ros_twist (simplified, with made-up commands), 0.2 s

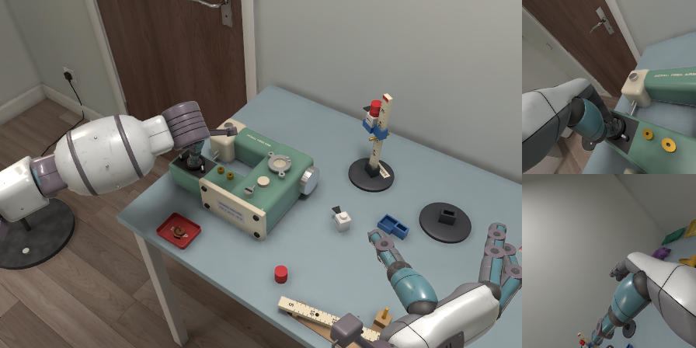R 710 -155 450, 87 47 -15, 49 -86 13, 119, tips 21 -14 152, 30 130 154, 6 130 155. L 901 477 105, 1 11 -99, -65 -76 -9, 0, tips 22 -45 153, 25 -69 155, 9 -56 78. Base. Camera 314 -179 931, 55 41 -72, 58 -82 -2

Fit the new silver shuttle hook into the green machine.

right_twist: {linear: {x: 0.000, y: 0.000, z: 0.000}, angular: {x: 0.00, y: 0.00, z: 0.00}}
right_gripper: {position: 0.119}
right_thumb: {thumb_x: 0.000, thumb_y: 0.000, thumb_z: 0.000}
right_index: {index_x: 0.000, index_y: 0.000, index_z: 0.000}
right_middle: {middle_x: 0.000, middle_y: 0.000, middle_z: 0.000}
left_twist: {linear: {x: 0.000, y: 0.000, z: 0.000}, angular: {x: 0.00, y: 0.00, z: 0.00}}
left_gripper: {position: 0.004}
left_thumb: {thumb_x: -0.001, thumb_y: 0.030, thumb_z: 0.001}
left_index: {index_x: -0.005, index_y: -0.028, index_z: -0.003}
left_middle: {middle_x: 0.000, middle_y: -0.002, middle_z: 0.013}
cmd_vel: {linear: {x: 0.000, y: 0.000}, angular: {z: 0.00}}
